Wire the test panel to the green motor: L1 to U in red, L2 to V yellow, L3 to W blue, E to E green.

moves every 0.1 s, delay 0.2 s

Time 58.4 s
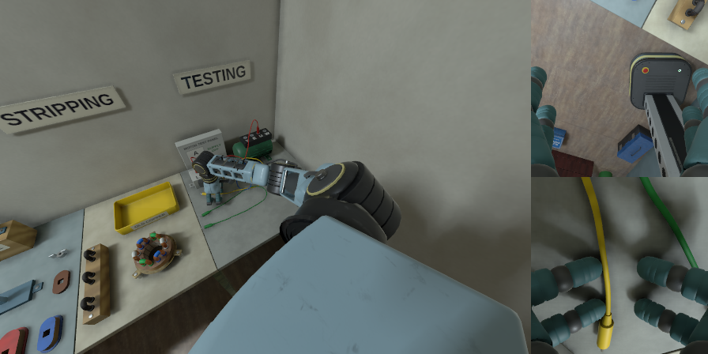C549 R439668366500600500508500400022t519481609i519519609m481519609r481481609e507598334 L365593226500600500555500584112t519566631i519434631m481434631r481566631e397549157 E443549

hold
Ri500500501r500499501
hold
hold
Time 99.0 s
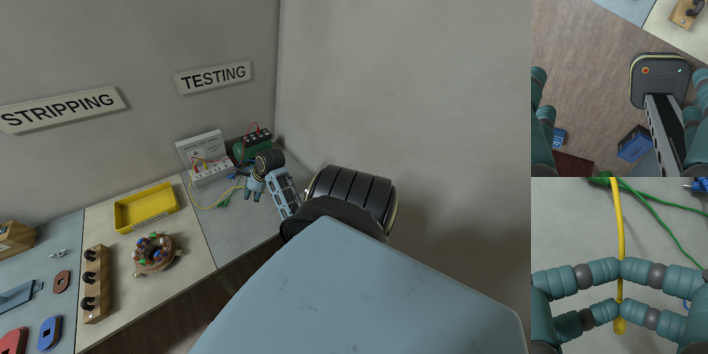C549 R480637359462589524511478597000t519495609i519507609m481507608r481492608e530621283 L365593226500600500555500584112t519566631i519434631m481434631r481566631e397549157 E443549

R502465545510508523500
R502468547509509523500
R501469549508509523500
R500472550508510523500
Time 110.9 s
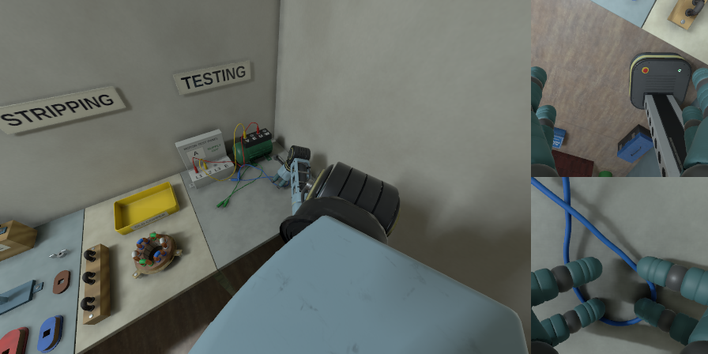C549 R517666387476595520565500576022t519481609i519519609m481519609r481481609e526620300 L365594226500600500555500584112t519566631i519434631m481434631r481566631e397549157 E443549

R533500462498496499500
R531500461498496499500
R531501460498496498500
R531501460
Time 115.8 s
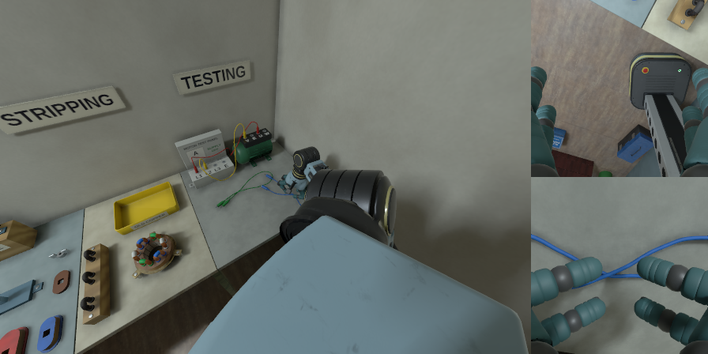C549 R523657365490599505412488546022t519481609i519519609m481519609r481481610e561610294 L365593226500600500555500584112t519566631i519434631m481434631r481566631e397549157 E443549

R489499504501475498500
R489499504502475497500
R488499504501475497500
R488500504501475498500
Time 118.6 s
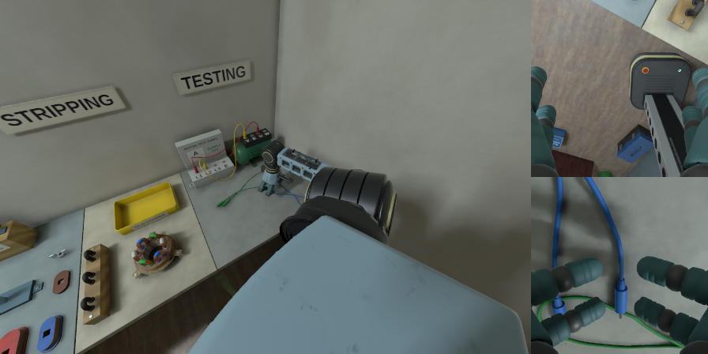C549 R502662373500600500444500417022t519481609i519519609m481519609r481481610e559598322 L365594226500600500555500584112t519566631i519434631m481434631r481566631e397549157 E443549

R500518499
R500512499
hold
R501503499
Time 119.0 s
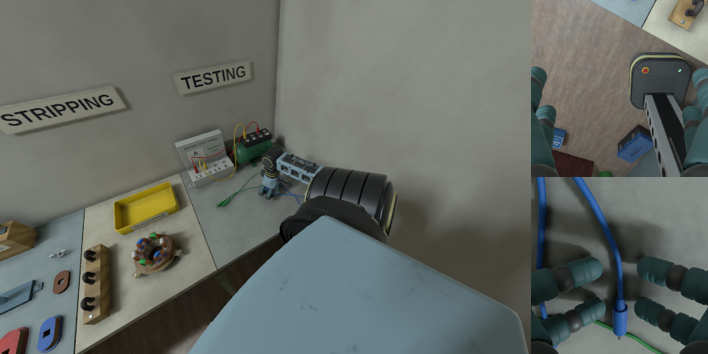C549 R502668372500600500444500417022t519481609i519519609m481519609r481481609e558600321 L365594226500600500555500584112t519566631i519434631m481434631r481566631e397549157 E443549

R501503499
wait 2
Rt500505500i500495500m500495500r500505500
hold
Rr500505500
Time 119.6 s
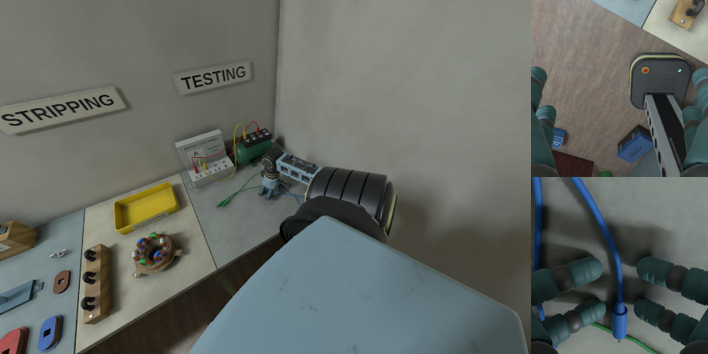C549 R502668373500600501444500417021t519482609i519519609m481518609r481482609e558600322 L365594226500600500555500584112t519566631i519434631m481434631r481566631e397549158 E443549

Rt500504501i500496501m500496501r500505501
Rt500504501i500496501m500496501r500504501
Rt500504501i500496501m500496501r500504501
Rt500505500i500496500r500500501
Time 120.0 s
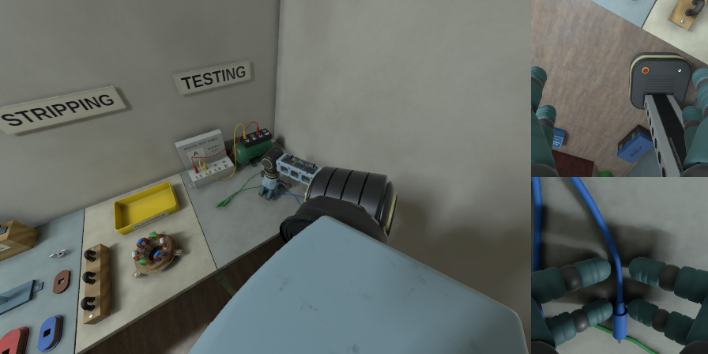C549 R502668373500600501444500417009t519488609i519513608m481513609r481488609e558600322 L365594226500600500555500584112t519566631i519434631m481434631r481566631e397549158 E443549

Rt500505500i500496500m500501500r500499500
Rt500505500i500496500
Rt500505501i500496501
Ri500496501
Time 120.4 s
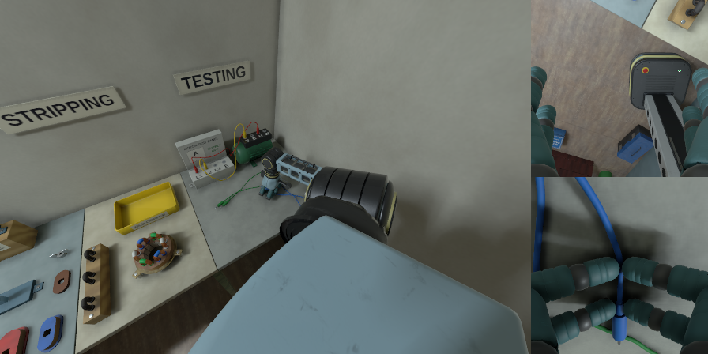C549 R502668373500600501444500417000t519494609i519509609m481512608r481489609e558600322 L365594226500600500555500584112t519566631i519434631m481434631r481566631e397549158 E443549

Rt500501499i500497499m500497499r500503499
Rt500505496i500491494m500491495r500509495
Rt500508492i500487489m500486490r500514490
R501499499t500509493i500486489m500487491
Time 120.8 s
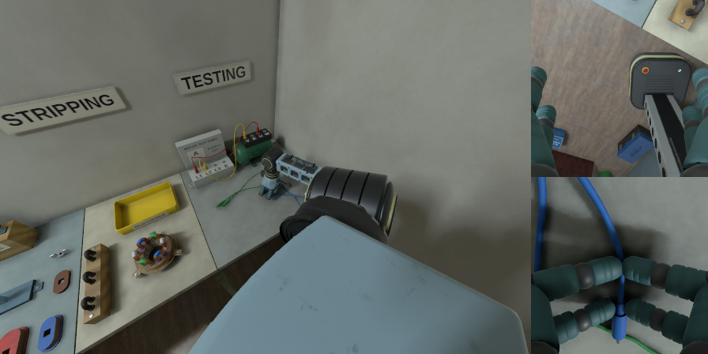C549 R502668373500600500444500417000t519495609i519508609m481510608r481490608e558600322 L365594226500600500555500584112t519566631i519434631m481434631r481566631e397549158 E443549

R501493499
R501485499
R501477499t500506496i500490493m500493495r500507495
R501477499t500505497i500492495m500495497r500506497
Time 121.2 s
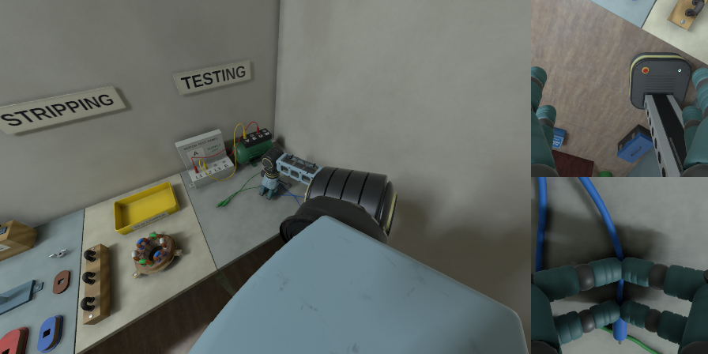C549 R502667372500600500444500417000t519496608i519507608m481507606r481493606e559599321 L365594226500600500555500584112t519566631i519434631m481434631r481566631e397549157 E443549

R501484500t500503498i500494497m500497499r500503499
Rr500504498
Ri500494496m500496498
Rt500504497
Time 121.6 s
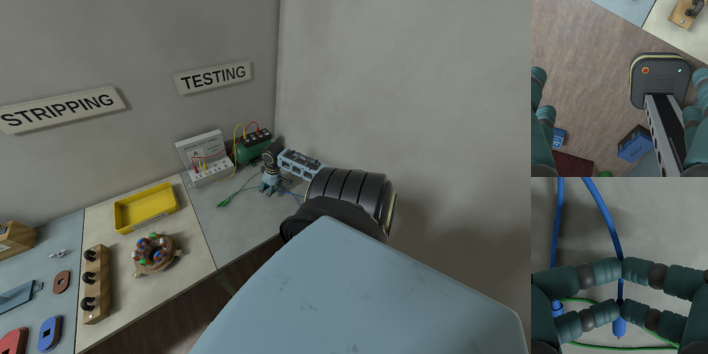C549 R502661372500600500444500417000t519495609i519507609m481508607r481492608e560598322 L365594226500600500555500584112t519566631i519434631m481434631r481566631e397549157 E443549

R500499499
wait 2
R497491500501504502500
R493482502501508504500e498504498
R488473504501513506500
R484468506501517508500
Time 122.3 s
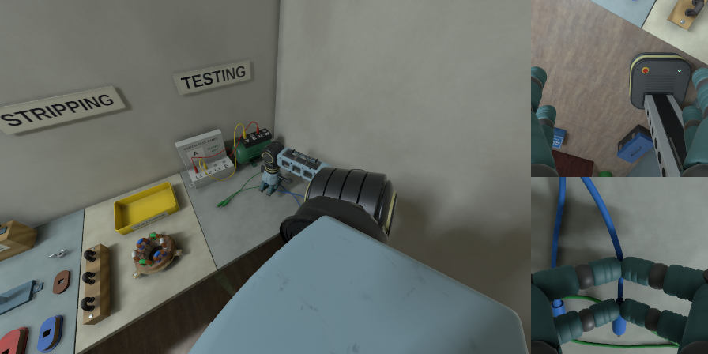C549 R501660372499600501442500418000t519495609i519507609m481508608r481492608e560598322 L365594226500600500555500584112t519566631i519434631m481434631r481566631e397549157 E443549

R481467507501520509500
R479469508500522510500
R478472508499523511500
R478474508498523511500
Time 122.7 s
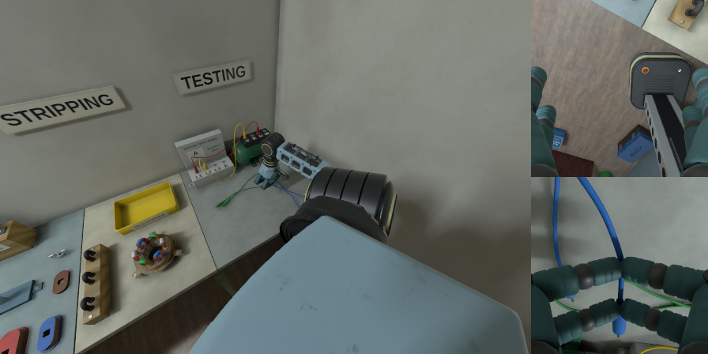C549 R496650375491600503428495430000t519495609i519507609m481508608r481492608e558600322 L365593226500600500555500584112t519566631i519434631m481434631r481566631e397549157 E443549

R478477507497522512500
R478480507496522512500t500505497i500492495m500495496r500506496
R478482507496522512500t500506496i500491494m500493495r500507495
R478485507495522512500t500505496i500492494m500494496r500506496
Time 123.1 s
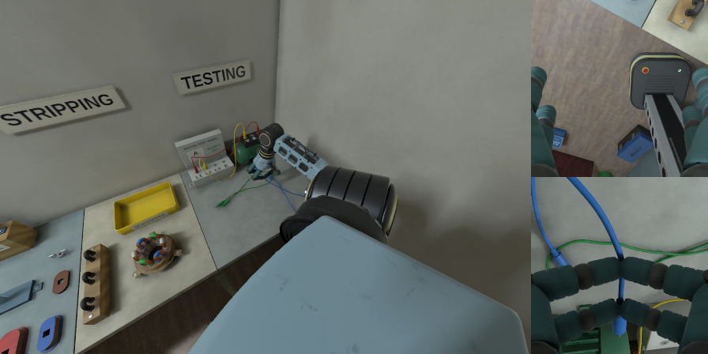C549 R488641378478597504413482453000t519495609i519507609m481508608r481492608e553602322 L365593226500600500555500584112t519566631i519434631m481434631r481566631e397549157 E443549

R479486507494521512500t500504497i500493495m500495497r500505497
R479487507494521512500t500505496m500494496r500506496
R479488508493521512500t500506496i500491493m500493495r500507495
R480490508493521512500t500507495i500490492m500492494r500509494
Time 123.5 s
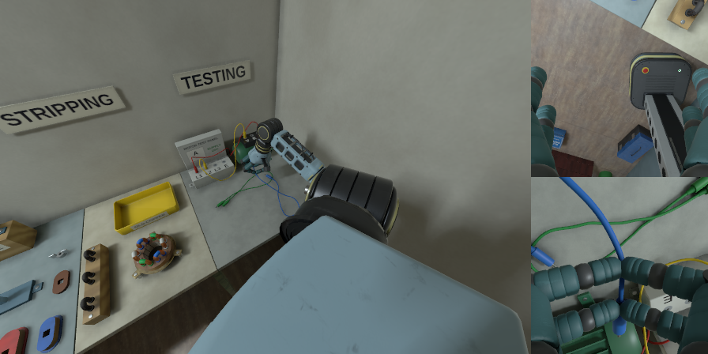C549 R480636380467594505408469477000t519495609i519507609m481508608r481493608e548605322 L365593226500600500555500584112t519566631i519434631m481434631r481566631e397549157 E443549

R480491507492521512500t500508494i500488491m500490493r500510493
R480492507492520513500t500508493i500487489m500489491r500511491e479510494
R481492506492520513500t500509493
R481493506491520513500i500487489r500512490
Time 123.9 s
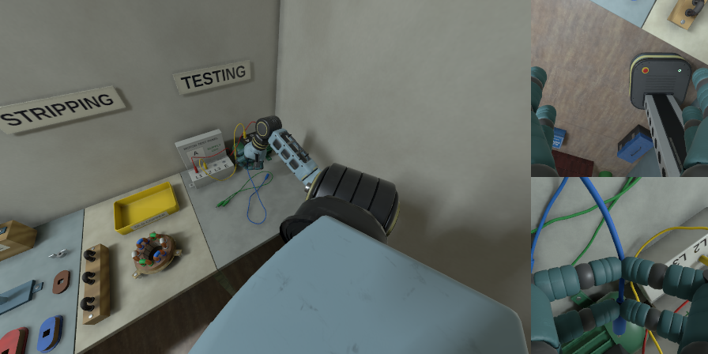C549 R473633383456589506410455502000t519496609i519507609m481507608r481493608e542608321 L365593226500600500555500584112t519566631i519434631m481434631r481566631e397549157 E443549

R481494506491520513500
R482495507491520513500
R482496507491520513500
R482496507490519513500
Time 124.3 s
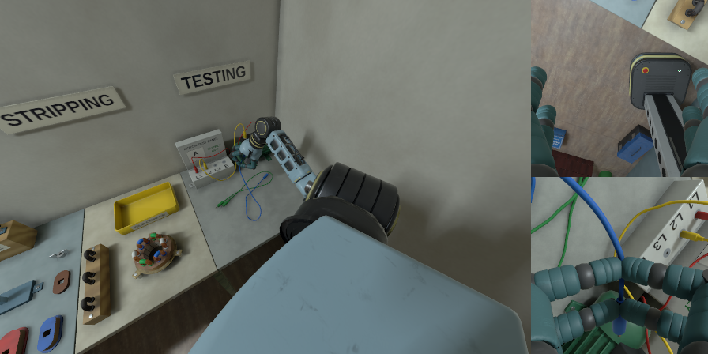C549 R467632385446584508419446523000t519496609i519507609m481508608r481493608e535611319 L365594226500600500555500584112t519566631i519434631m481434631r481566631e397549157 E443549

R483496506490519513500
R483496506490518513500
R484497506490518514500
R484498506489518514500
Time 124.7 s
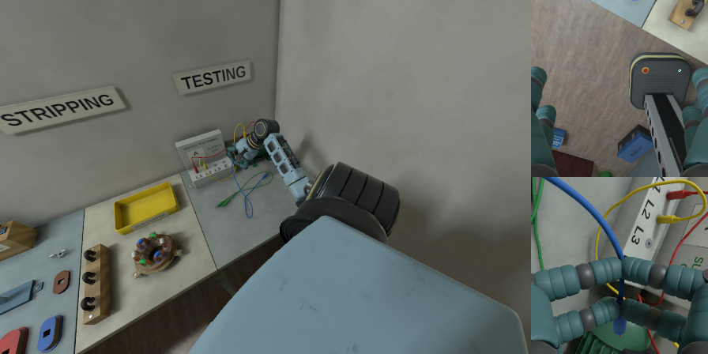C549 R461631387437577511435439545000t519496609i519507609m481508608r481493608e530613317 L365594226500600500555500584112t519566631i519434631m481434631r481566631e397549157 E443549

R484498506489518515500
R484499506489518515500
R485499506490518515500
R485499506490518515500
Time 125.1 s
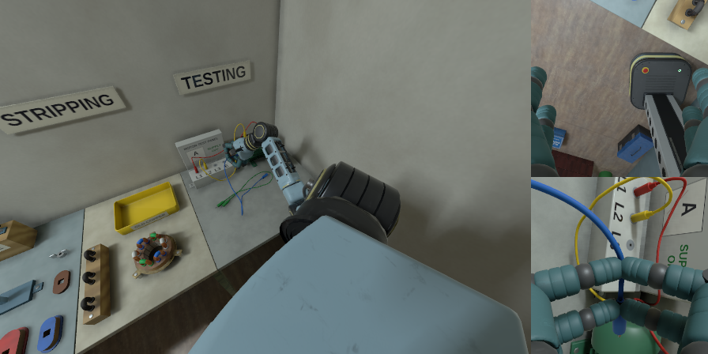C549 R456630390428568516455437564000t519496609i519507609m481508608r481493608e524615313 L365594226500600500555500584112t519566631i519434631m481434631r481566631e397549157 E443549

R486499506489517515500
R486500506489517516500
R486500506490516516500t500508494i500488491m500490492r500510492
R487500506490516517500i500487490m500489491r500511491
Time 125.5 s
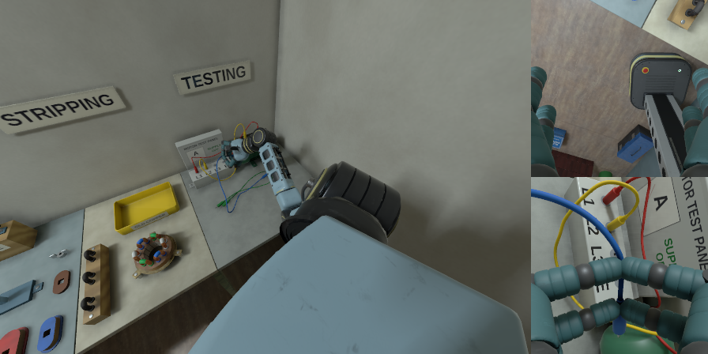C549 R450629392421557523479440578000t519496609i519507609m481508608r481493608e518617309 L365594226500600500555500584112t519566631i519434631m481434631r481566631e397549157 E443549

R487500506490516517500t500509493i500487489r500512490
R487501506490516517500t500508494i500488491m500489492r500510492
R487501506490515518500t500509493i500487489m500488490r500512490e476500484
R488502505490515518500
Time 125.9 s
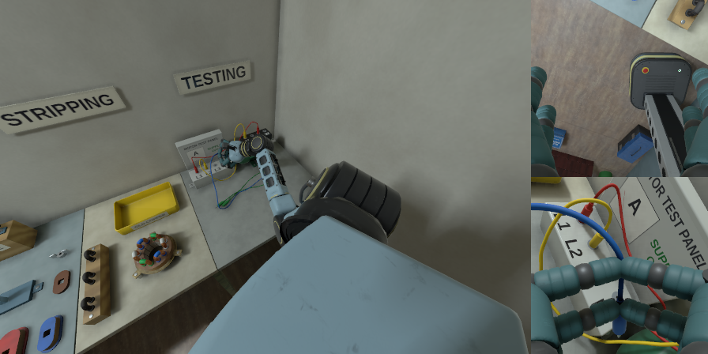C549 R446629395417546532504449586000t519496609i519507609m481508608r481493608e512618304 L365594226500600500555500584112t519566631i519434631m481434631r481566631e397549157 E443549

R488502505491515518500
R488502505491515518500
R489502506492514519500
R489502506492514520500t500508494i500488491m500489492r500511492
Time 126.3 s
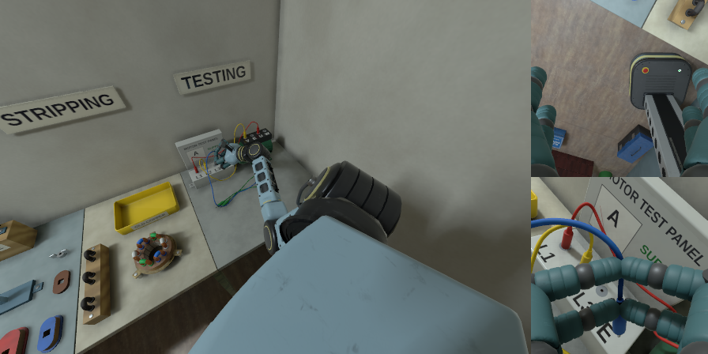C549 R441630397415533541528462588000t519496609i519507609m481507608r481493608e505617299 L365594226500600500555500584112t519566631i519434631m481434631r481566631e397549157 E443549

R490503506492514520500t500507494i500489491m500490492r500510492
R490503506493513521500t500506495i500490493m500492494r500508494
R490502506494513521500t500507494i500489491m500491492r500509492
R491502506494512520500t500505497i500492495m500494496r500506496
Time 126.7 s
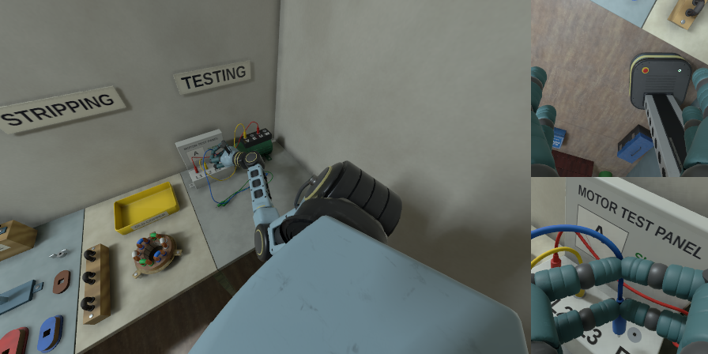C549 R438630399416518552548478585000t519496609i519507609m481508608r481493608e500616296 L365594226500600500555500584112t519566631i519434631m481434631r481566631e397549157 E443549

R493502505495510517500t500504497i500493495m500495496r500505496
R495502504496508514500
R497502502498505509500i500493495
R499501501499503505500
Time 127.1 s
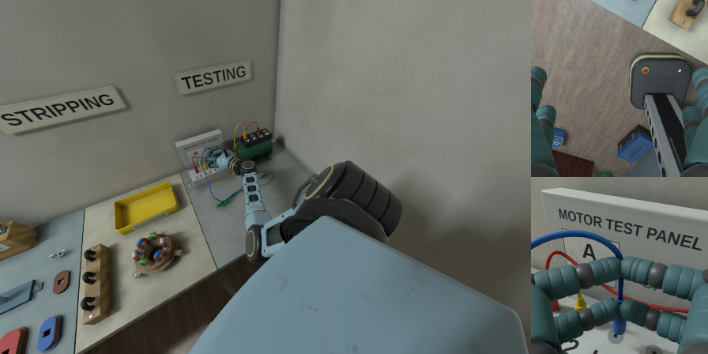C549 R435631401421504561561495579000t519496609i519507609m481508608r481493608e495614294 L365594226500600500555500584112t519566631i519434631m481434631r481566631e397549157 E443549

hold
hold
hold
hold
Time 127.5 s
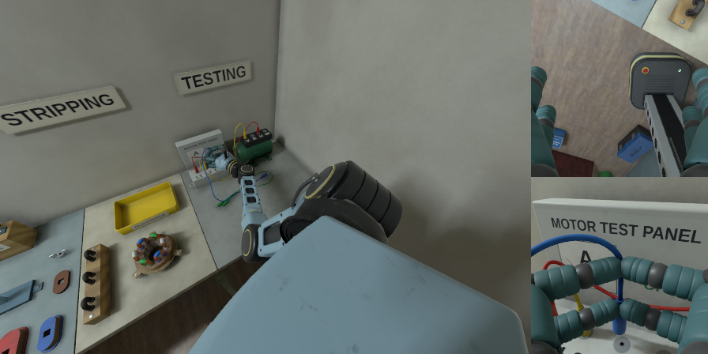C549 R434631402423501564564500577000t519495609i519507609m481508608r481493608e494614294 L365594226500600500555500584112t519566631i519434631m481434631r481566631e397549157 E443549

R500503501498500496500
R500506502496500492500
R500507503
R500507503498500495500
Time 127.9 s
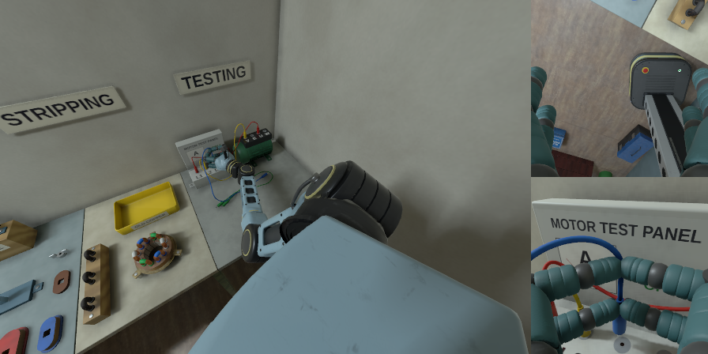C549 R434632402423504564564499577000t519495609i519507609m481508608r481493608e494614294 L365594226500600500555500584112t519566631i519434631m481434631r481566631e397549157 E443549

R499506502
R499505502
R500504501
R501503500
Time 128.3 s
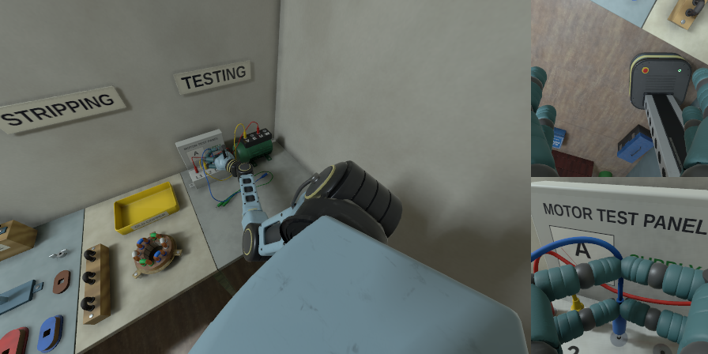C549 R433634403423509564564497577000t519495609i519507609m481508608r481493608e495614295 L365594226500600500555500584112t519566631i519434631m481434631r481566631e397549157 E443549

R501504499
R502504499
Rm500495497
Rt500505496m500494496
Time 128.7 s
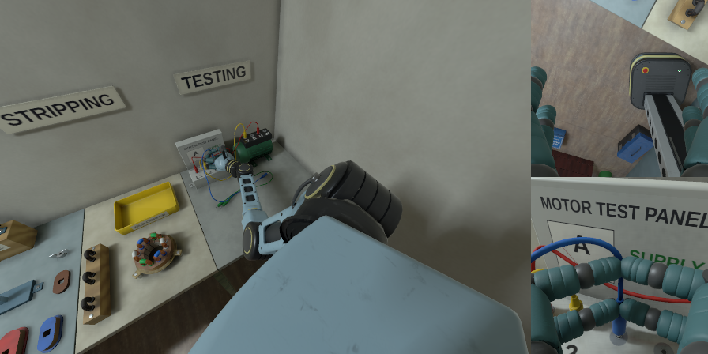C549 R433635403423509564564497577000t519495609i519507609m481508608r481493608e495614296 L365594226500600500555500584112t519566631i519434631m481434631r481566631e397549157 E443549

Rt500506496i500491494m500493495r500507495
Rt500507495i500490492m500492494r500508494
Rt500508494i500488491m500490493r500509493
Rt500508493i500487489m500489491r500511491
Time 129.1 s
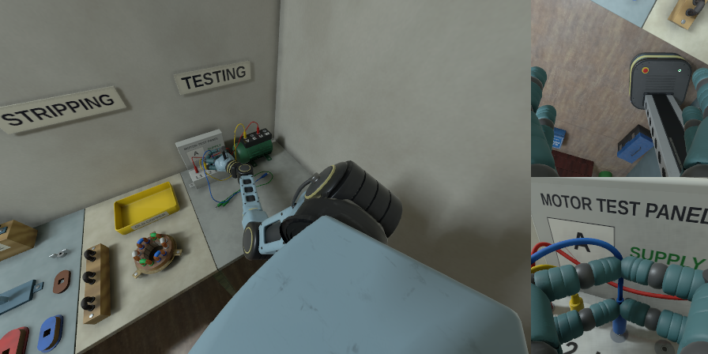C549 R433636403423509564564497577000t519496609i519507609m481508608r481493608e495614296 L365594226500600500555500584112t519566631i519434631m481434631r481566631e397549157 E443549

Rt500509492i500486488m500488490r500512490
Rt500509493i500487489
R501502500t500508494i500488491m500490492r500510492
R502505501t500505496i500492494m500494495r500507495
R502510501m500494496r500506496
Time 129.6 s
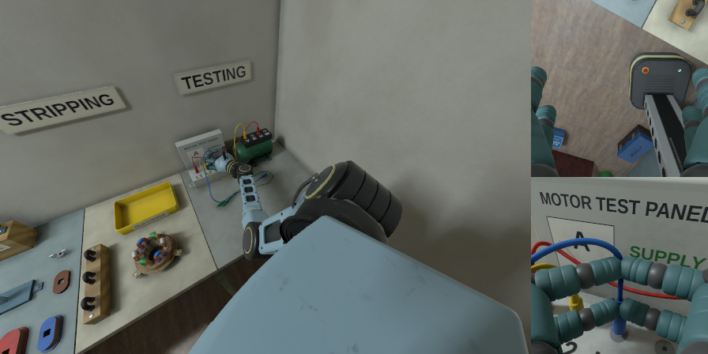C549 R433636403423509564564497577000t519496609i519507609m481507608r481493608e495614296 L365594226500600500555500584112t519566631i519434631m481434631r481566631e397549157 E443549

R502514501t500506496i500491494m500493495r500507495
R501515501t500507495i500489492m500491494r500509493
R501514502t500508494i500488491m500490492r500510492
R500513502t500509493i500487489m500489491r500511491
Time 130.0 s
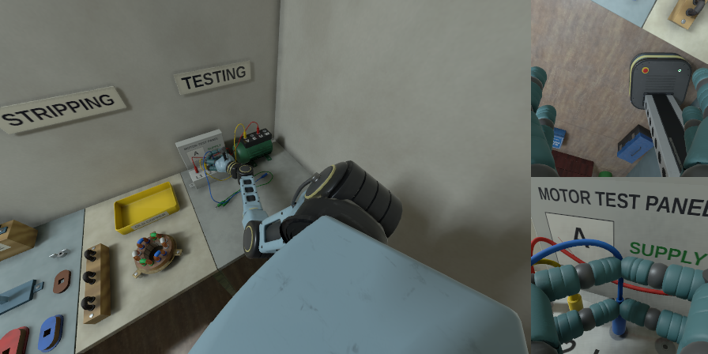C549 R433638404423508564564497577000t519496609i519507609m481507608r481493608e495614298 L365594226500600500555500584112t519566631i519434631m481434631r481566631e397549158 E443549

R499513503t500509492i500486488m500488490r500512490
hold
hold
Rt500509493
